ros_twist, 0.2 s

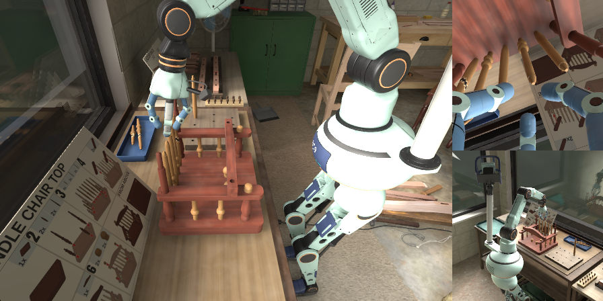R 567 146 284, 18 7 -98, 78 60 18, 34, tips 0 -25 146, 21 13 147, -22 13 147. Base. Camera 439 707 633, -3 -79 -61, -100 3 1

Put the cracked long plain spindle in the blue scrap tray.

twist: {linear: {x: -0.014, y: -0.034, z: -0.007}, angular: {x: 0.33, y: -0.38, z: -0.93}}
gripper: {position: 0.034}
thumb: {thumb_x: 0.000, thumb_y: 0.000, thumb_z: 0.000}
index: {index_x: 0.000, index_y: 0.000, index_z: 0.000}
middle: {middle_x: 0.000, middle_y: 0.000, middle_z: 0.000}
cmd_vel: {linear: {x: 0.000, y: 0.000}, angular: {z: 0.00}}
